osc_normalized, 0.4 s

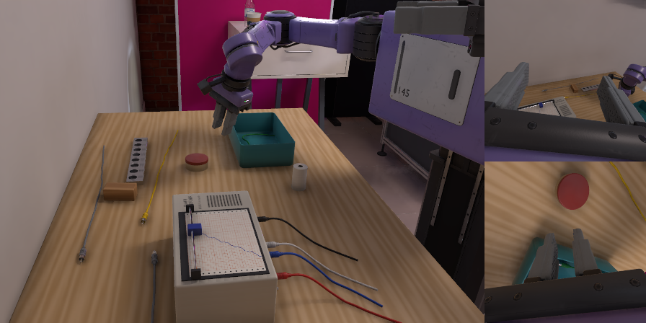R 448 -333 900, 11 -30 -95, 40 -86 31, 24. L 429 196 1234, 71 -70 -7, -71 -71 -2, 94. Base. Camera 859 616 1297, -40 -81 -43, -90 43 3

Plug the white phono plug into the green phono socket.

[0.248, 0.673, 0.067, -0.001, -0.691, -0.303, 0.50, 0.000, 0.000, 0.000, 0.000, 0.000, 0.000, -1.00, 0.000, 0.000, 0.000]
